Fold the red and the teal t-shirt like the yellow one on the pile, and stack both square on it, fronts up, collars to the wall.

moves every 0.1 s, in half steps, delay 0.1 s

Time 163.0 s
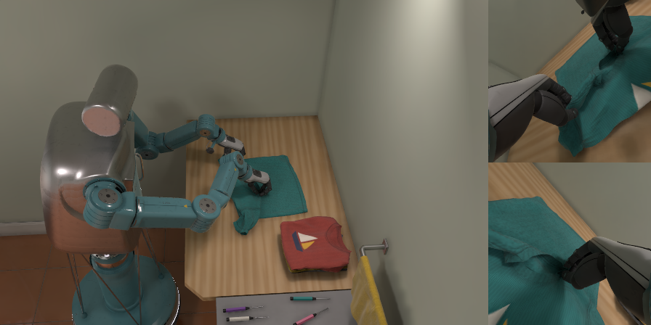C545 R519857571500600500598500519000t515543621i521557624m504556623e473799497 L495853609500600500402500478000t516458622i521443624m504443624e409840616

Lt501488496i500510497m501503499
Ri499491497m500499499
Rm500498499
Lt501487495i499511496m500504499
Rt502509497
hold
Rt502510496
Ri500490497 Lt501486495i499512496
hold
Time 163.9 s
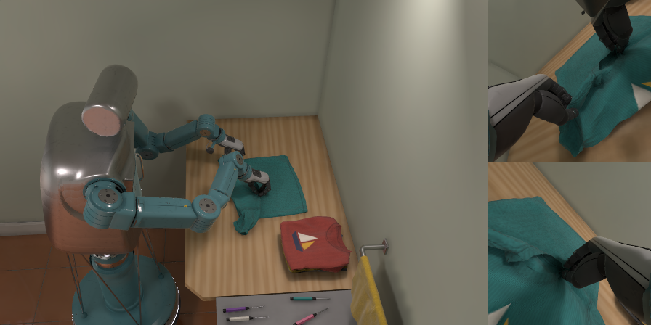C545 R519857572500600500598500519000t515544622i521556625m504555623e473799497 L495853609500600500402500478000t516458623i521444626m504444624e409840616

Lm500504498
Rm501498500 Lt501485494
Rt502511496i499490496
Li500513495
Rm500497499
hold
Ri499489496
Li498512495
hold
Rt501512495
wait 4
R498488499 L500490500
R497474498500498500500 L499480502500502500500
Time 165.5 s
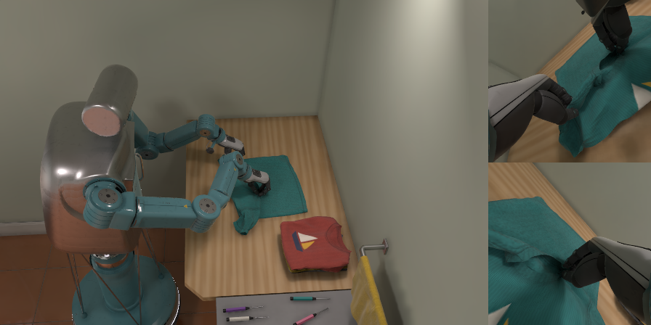C545 R519857572500600500598500519000t515544622i522556625m504554624e473799497 L495853609500600500402500478000t516458623i521444625m504444624e409839616

R495464497 L501472503500504500500
R493460496 L501470503500506500500
R490458497500498500500 L501468503499506502500
R489456496 L502464501499506502500
R487452495500498500500e512476486 L502462501500508500500
